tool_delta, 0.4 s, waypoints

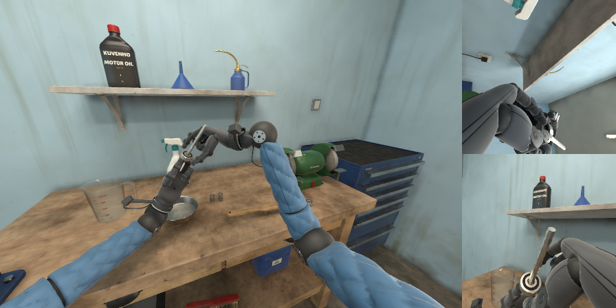R -120 151 446, -75 66 -5, -47 -48 74, 32, tips 17 13 124, 26 79 125, 6 44 75, -13 40 67. L -149 173 441, 47 -86 -18, -22 9 -97, 7, tips 17 -35 123, 24 -57 124, 6 -60 124, -14 -43 57. Head -20 19. Camera 1324, 0 33 94, 100 0 0

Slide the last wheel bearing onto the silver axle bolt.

R439497459498497508499t500500500i500501500m500500500r500500500 L500500500500500500493t501479492i500508497m500512495r500501500
